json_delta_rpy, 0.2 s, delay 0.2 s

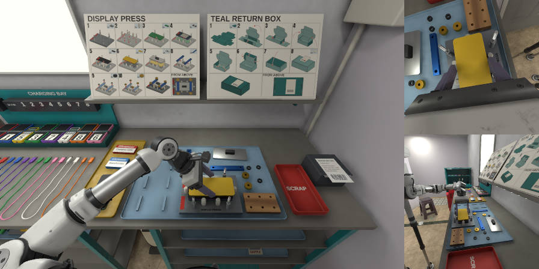R 603 -30 69, 0 -63 -78, -100 0 0, 73. Base. Head 0 38. Camera 256 0 563, 79 0 -62, 0 -100 0

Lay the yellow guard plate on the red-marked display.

{"arm": {"position": {"x": -0.9, "y": 2.8, "z": -4.3}, "rotation": {"roll": 0.5, "pitch": 0.5, "yaw": -0.5}, "grip": 0.60}}
